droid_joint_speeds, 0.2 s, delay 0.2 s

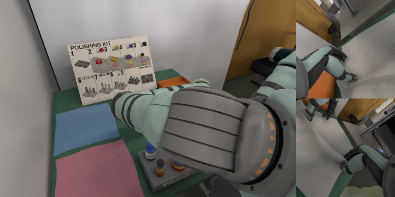R joints 108 5 -116 109 -137 100 -39, 340 -3 12, 1 0 -100, 74 -67 1, 10, tips 14 34 101, 17 57 105, 4 55 104. L joints 54 44 -61 104 62 -63 46, 494 70 19, 0 -1 -100, -74 67 0, 58, tips 13 -3 105, 17 -76 106, 3 -72 106. Torso joints 241. Base. Camera -106 303 532, 81 5 -58, 6 -100 0

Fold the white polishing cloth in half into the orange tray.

[0.00, 0.00, 0.00, 0.00, 0.00, 0.00, 0.00, 1.00, -0.001, 0.006, -0.001, 0.000, 0.000, 0.000, 0.000, -0.006, -0.001, 0.03, 0.00, 0.01, 0.02, 0.03, -0.03, 0.02, 0.19, 0.000, 0.000, 0.000, 0.000, 0.000, 0.000, 0.000, 0.000, 0.000, 0.000, 0.000, 0.000, 0.00]
